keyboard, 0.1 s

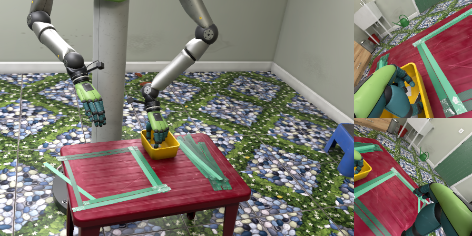R -227 738 1330, 10 99 -10, 64 -14 -76, 96, tips 15 -13 123, 21 104 125, 4 106 125, -12 107 122, -28 103 103. L -3 883 1407, -7 99 -10, -53 5 84, 24, tips 15 -19 124, 15 -72 126, 7 -43 74, -10 -40 66, -21 -39 60. Camera 1397, 5 47 88, 99 -11 0

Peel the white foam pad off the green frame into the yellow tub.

L> a4 f1 w2 e1 j1
